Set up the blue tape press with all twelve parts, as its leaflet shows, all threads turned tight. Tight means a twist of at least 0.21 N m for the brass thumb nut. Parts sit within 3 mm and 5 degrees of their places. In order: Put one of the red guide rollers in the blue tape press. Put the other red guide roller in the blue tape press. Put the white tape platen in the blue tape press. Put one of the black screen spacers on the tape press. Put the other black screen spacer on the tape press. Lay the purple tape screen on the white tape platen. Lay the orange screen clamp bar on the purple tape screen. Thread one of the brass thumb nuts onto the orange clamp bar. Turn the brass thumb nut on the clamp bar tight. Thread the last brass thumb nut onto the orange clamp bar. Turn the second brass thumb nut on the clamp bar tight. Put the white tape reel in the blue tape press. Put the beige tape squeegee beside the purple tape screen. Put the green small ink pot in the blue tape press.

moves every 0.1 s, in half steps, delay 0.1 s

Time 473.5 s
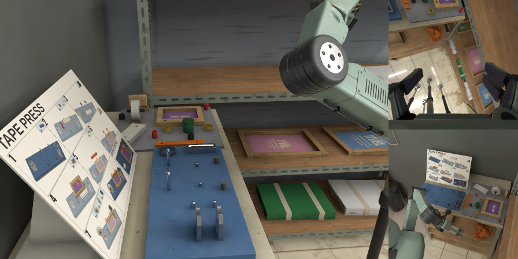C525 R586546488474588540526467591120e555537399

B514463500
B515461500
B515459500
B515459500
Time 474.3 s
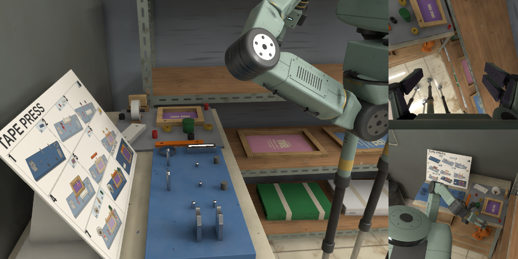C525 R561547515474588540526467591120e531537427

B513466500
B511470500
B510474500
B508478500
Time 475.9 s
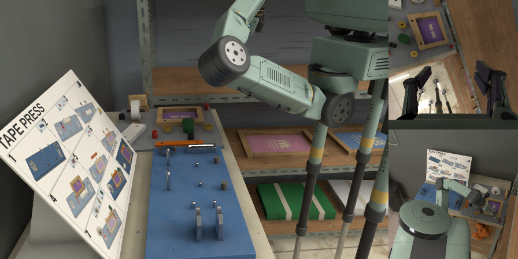C525 R531555523471590533524473593088e516542432

R420544449490496504460e525522431
R419546447490496504461e528522434
R420542449490496504500e530516441
R420544449490496504500e531512448
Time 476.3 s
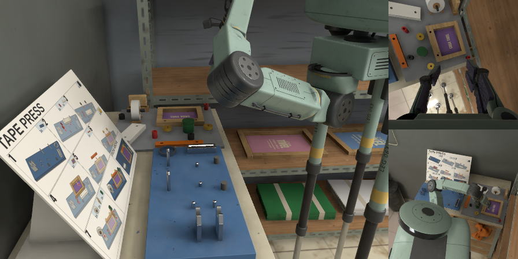C525 R513565512469591526522480595051e521548417

R418544449490496504500e524518458
R419542450491496505500
R419544450491496505500
R420544449490496504500
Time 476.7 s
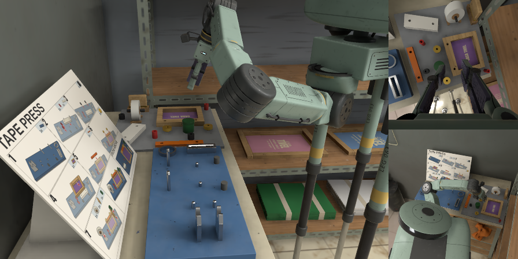C525 R495575501466592519520487597035e526553407

R418544449490496504500
R420542452491496505500
R423544452491496505500e503530486
R429546455491496505500e500528492
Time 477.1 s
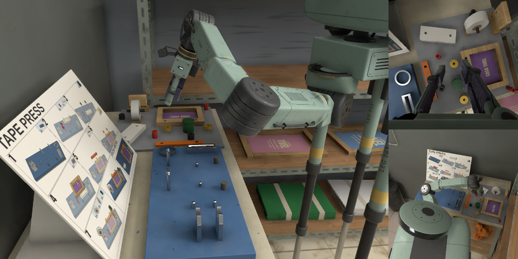C525 R477585489463592511517495598035e528558403

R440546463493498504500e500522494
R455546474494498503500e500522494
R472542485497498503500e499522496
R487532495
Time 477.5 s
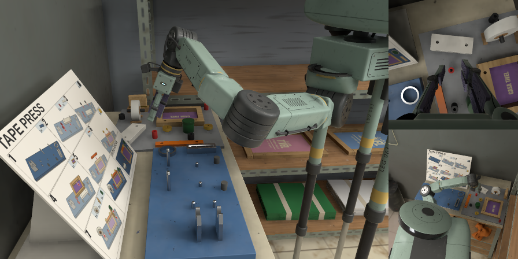C525 R466595482461592506516500599035e528564401

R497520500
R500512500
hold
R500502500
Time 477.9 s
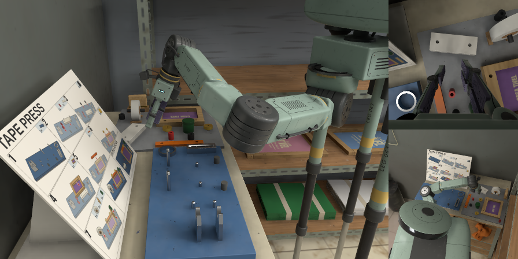C525 R465599482461592506515500599035e528567400

hold
hold
R504498502500504500500
R508496500499510499500
R516492496497520497500
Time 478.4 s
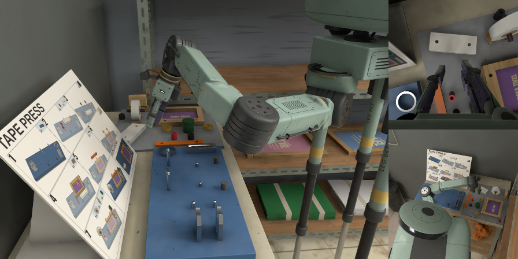C525 R465599482461592507518500598035e528567400

R521490496499528496500
R524488496500534497500
R526488495499536499500
R528488495499538499500
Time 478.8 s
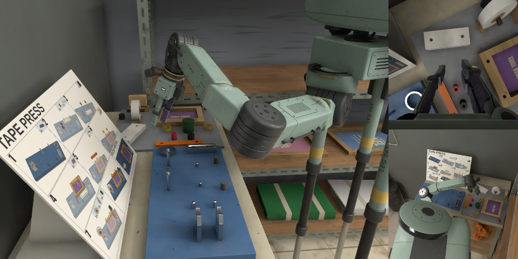C525 R470597481465593514539501592035e531569397

R528486495500538497500
R528486495500538497500
R527488496500536500500
R526492495501534501500
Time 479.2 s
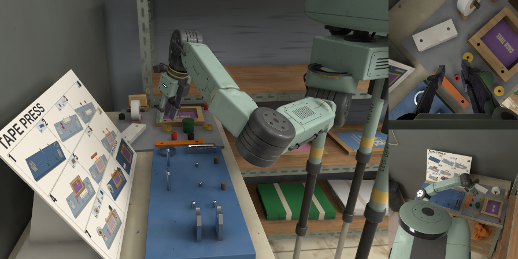C525 R476594480471593523564501577035e535571393

R523496495503532500500e509528492
R517514498503524500500
R511528497501516501500
R507530499
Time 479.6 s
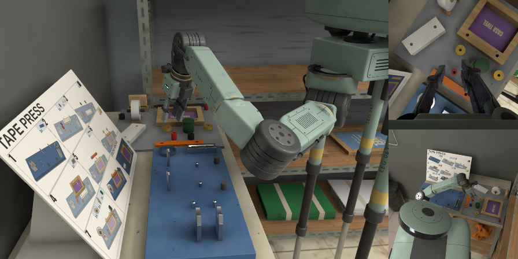C525 R481595479476592530579500562035e537577391

R503522500500502500500
R500512500
R500506500
R500504500
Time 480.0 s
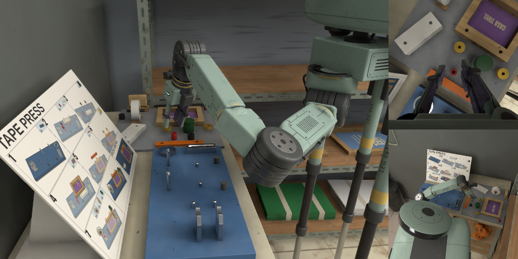C525 R481599479476592531580500560035e539581390

hold
hold
hold
R500508500
R501518499500502500500
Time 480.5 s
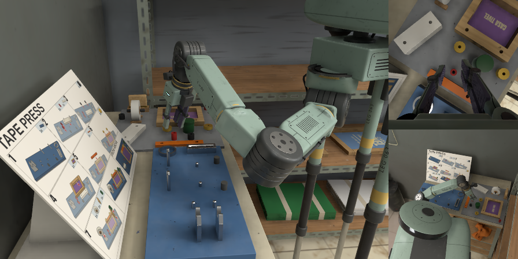C525 R481600479476592531580500560035e539581390

R501530499
R501536499
R501528501
R501518501
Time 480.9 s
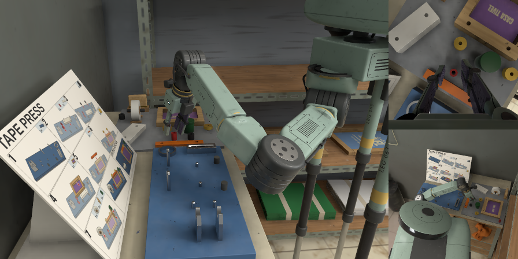C525 R482606479477592531580500560035e540584389

R500510500
hold
hold
R500498500500500500472
hold
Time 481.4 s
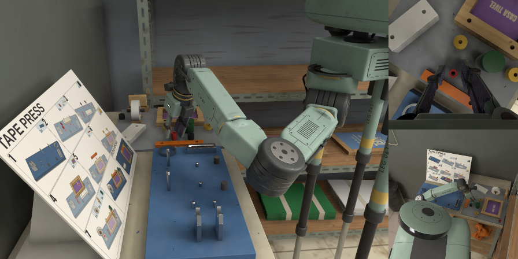C525 R482608479477592531580500559035e540586389

hold
hold
hold
hold
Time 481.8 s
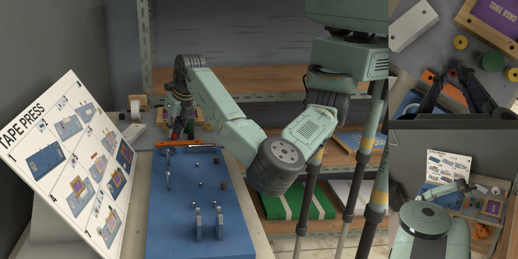C525 R482608479477592531580500559017e540586389

hold
hold
hold
hold
R500488500
